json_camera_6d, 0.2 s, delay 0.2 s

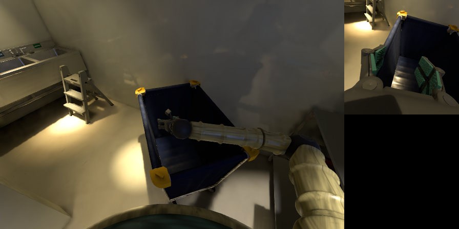R -30 43 801, -31 -8 95, 94 -15 29, 83. Base. Head 5 42. Camera 766, 0 -74 -67
{"arm": {"position": [-0.030, 0.043, 0.801], "rotation": [-0.122, -0.985, -0.121, 0.944, -0.153, 0.294], "gripper": 0.083}, "base": [0.000, 0.000, 0.000], "head": [0.089, 0.734]}

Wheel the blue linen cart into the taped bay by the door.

{"arm": {"position": [0.053, -0.002, 0.879], "rotation": [-0.178, -0.970, -0.168, 0.964, -0.206, 0.167], "gripper": 0.083}, "base": [0.000, 0.000, 0.000], "head": [0.088, 0.734]}
